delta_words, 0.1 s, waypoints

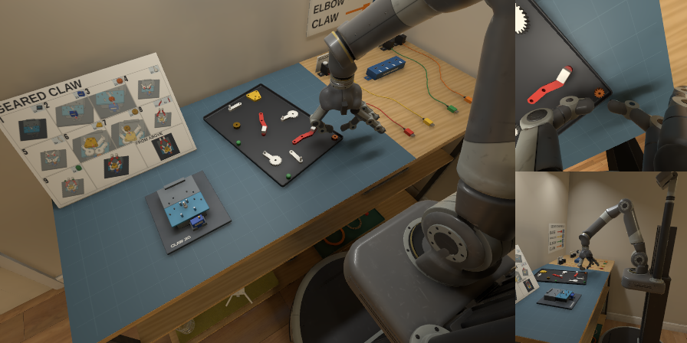R 224 628 623, 12 99 0, 99 -12 -1, 21, tips 0 -23 158, 30 122 159, 0 21 160, -30 125 157. Base. Camera 1474, -3 80 60, 100 4 0

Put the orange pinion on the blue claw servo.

R down 15 cw 4 open 1t500500500i500504496m500500500r500500500
